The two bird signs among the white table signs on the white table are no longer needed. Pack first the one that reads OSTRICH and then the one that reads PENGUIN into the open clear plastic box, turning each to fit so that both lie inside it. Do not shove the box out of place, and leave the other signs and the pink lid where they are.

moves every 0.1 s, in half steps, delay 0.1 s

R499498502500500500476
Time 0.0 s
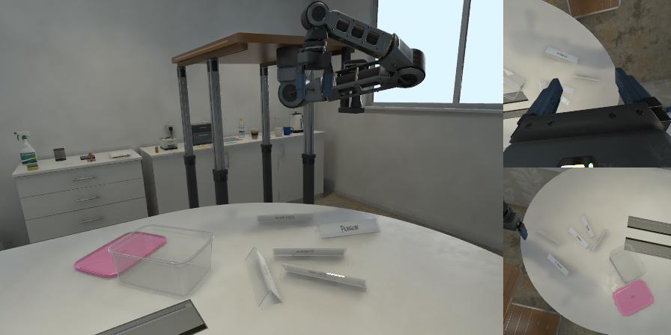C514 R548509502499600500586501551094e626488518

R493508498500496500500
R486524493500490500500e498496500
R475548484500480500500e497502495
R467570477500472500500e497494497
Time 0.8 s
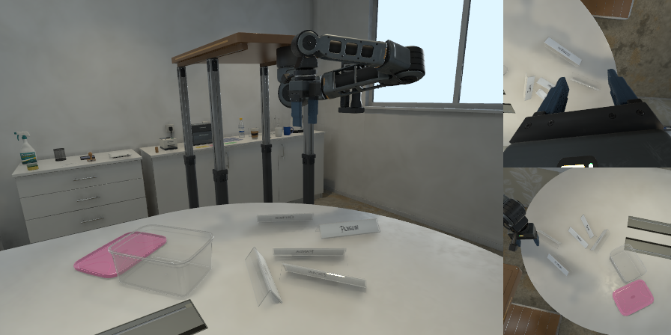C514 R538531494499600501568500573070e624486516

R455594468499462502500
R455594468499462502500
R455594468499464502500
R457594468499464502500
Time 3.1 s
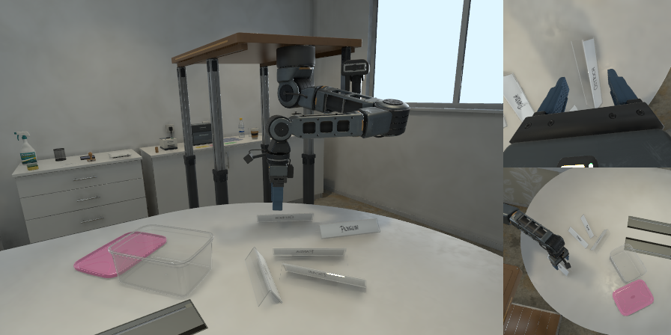C514 R514586476493600500501500600070e604525496

R533550502
R538558503
R533556502
R523546500e513518519
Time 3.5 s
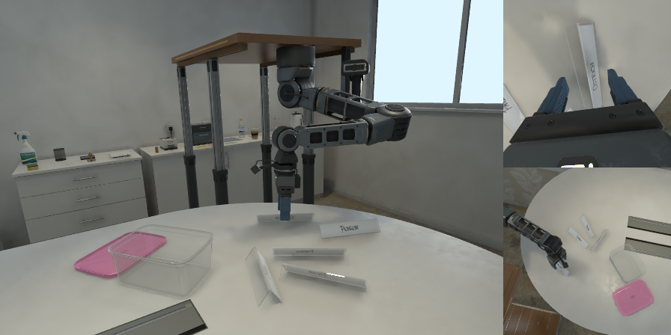C514 R520596476493600500500500600070e609531501

R511534501502500500500
R504522501
R502520501
hold
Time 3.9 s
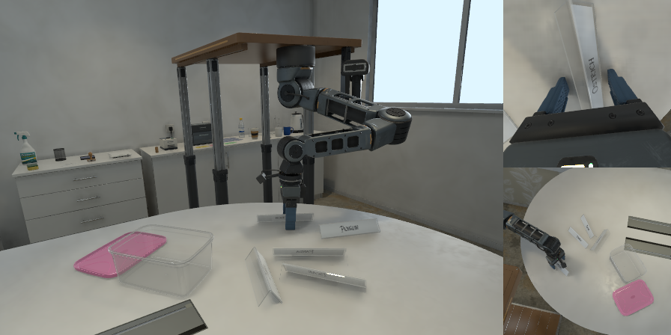C514 R522602476493600500500500600070e610533503

hold
R503520503500500500460
R503520503500500500460
R503520503500500500460
hold
R502520501500500500460
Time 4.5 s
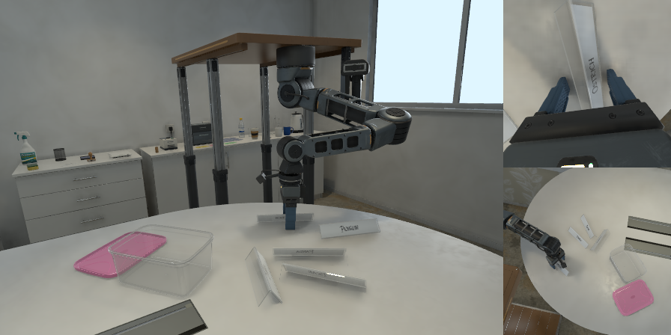C514 R523602476494600500500500600062e610533503

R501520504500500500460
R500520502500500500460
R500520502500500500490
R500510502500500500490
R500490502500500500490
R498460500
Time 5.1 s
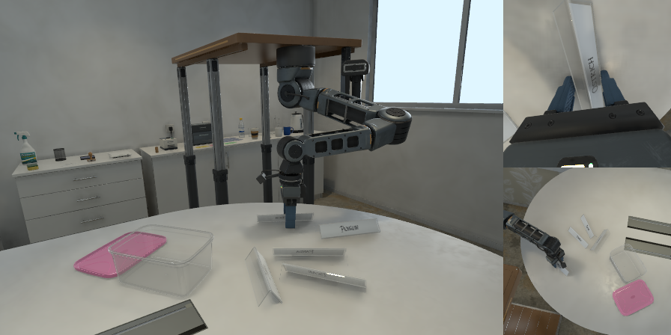C514 R523602476494600500500500600047e610533503

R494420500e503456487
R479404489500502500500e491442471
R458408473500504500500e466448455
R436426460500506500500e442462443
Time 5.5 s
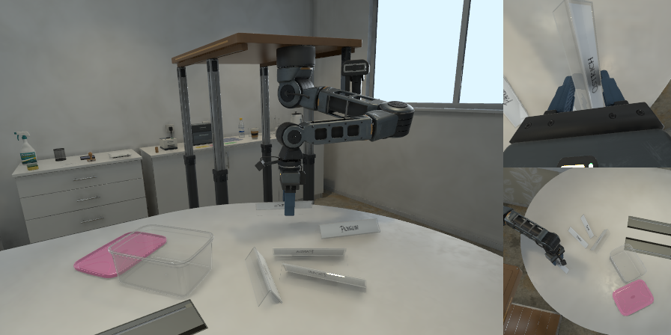C514 R522589475494600500501500600047e610526501

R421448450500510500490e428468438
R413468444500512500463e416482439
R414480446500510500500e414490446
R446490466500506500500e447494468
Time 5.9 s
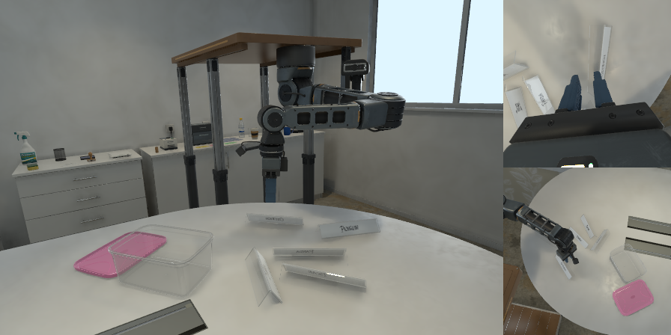C514 R507578464494600501507500600020e596519488

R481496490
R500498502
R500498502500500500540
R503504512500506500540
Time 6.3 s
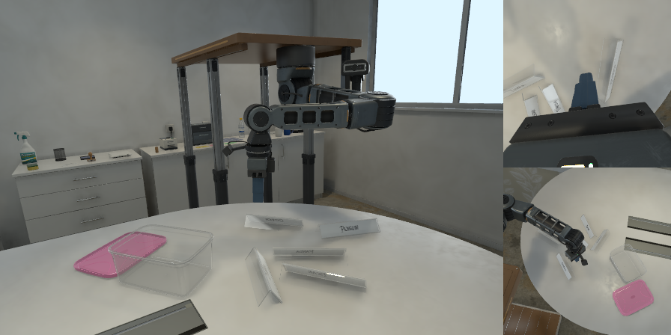C514 R500577460494600501510500599000e589518484

R509512527500512500540
R516524546500520500540
R521530559500528500540
R518528555499526502540
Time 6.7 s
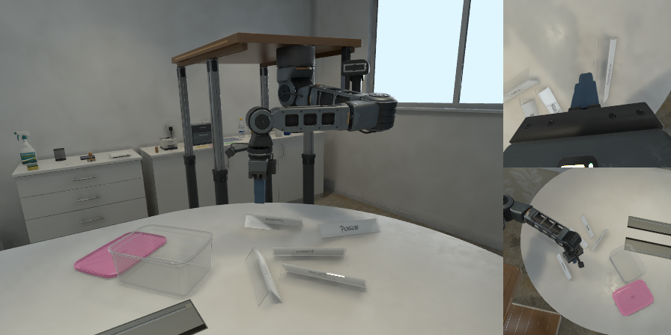C514 R502580465495600502518499598003e591520486

R515520542500520502540
R508510523500510500540
R502504510500504498540
Re500494498
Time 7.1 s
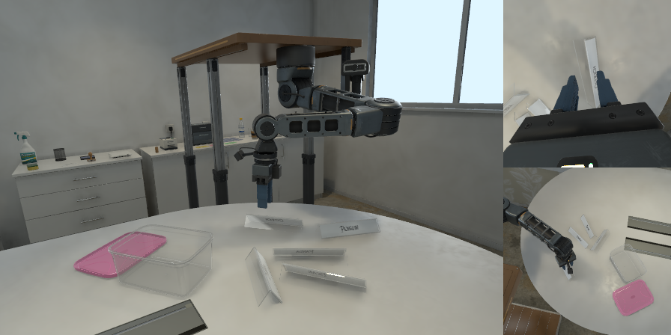C514 R505585473494600502532500595039e596523489

hold
hold
R508512498
R517528496
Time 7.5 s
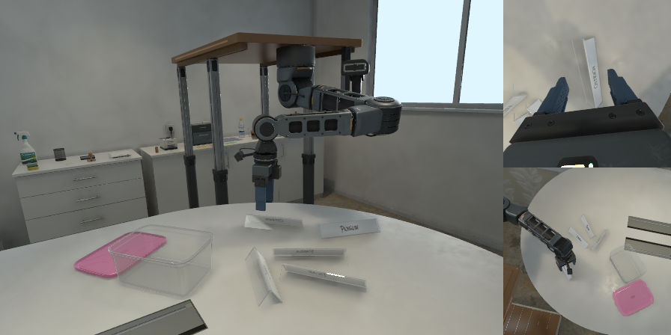C514 R505585473494600502533500594070e595523489

R530546495
R533556492500500502500e527528526
R529556493e522526523
R519546495e512522515
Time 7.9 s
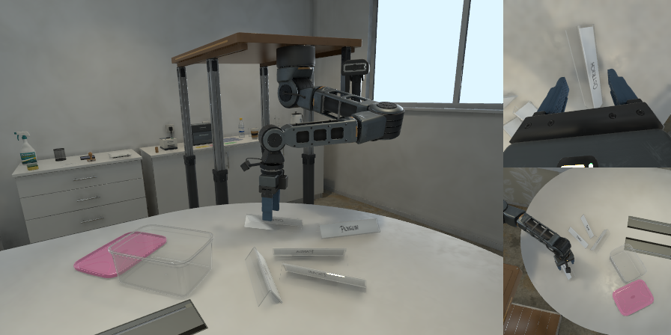C514 R510594472494600502533500594070e599527493

R510532499
R504520501
R500508502
hold
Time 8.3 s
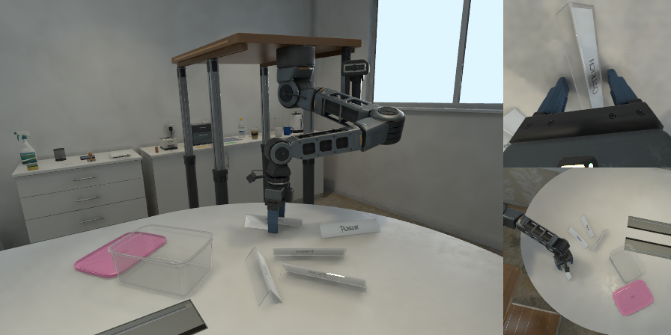C514 R513602471493600502533500595070e601531495

hold
R500504502502500500460
R500504502502500500460
R500504502500500498460
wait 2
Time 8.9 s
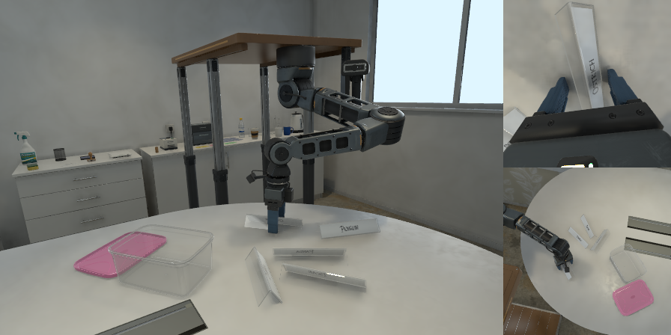C514 R513602471494600502533500594069e601531495

R498504500502500501460
R498504499502500501460
R499504502500500500460
R499504504500500500490
